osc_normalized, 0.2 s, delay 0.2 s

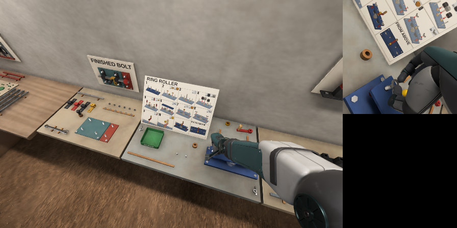R 315 487 95, 10 -4 -99, 36 93 0, 2, tips 18 33 107, 18 58 108, 6 44 65. Base. Head 66 49. Camera -28 244 773, 27 60 -76, 91 -41 0

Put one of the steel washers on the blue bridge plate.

[0.002, -0.004, -0.027, 0.000, 0.000, 0.000, 1.00, 0.000, 0.000, 0.000, 0.000, 0.000, 0.000, 0.000, 0.000, 0.000, 0.000, 0.000, 0.000, 0.000, 0.000]
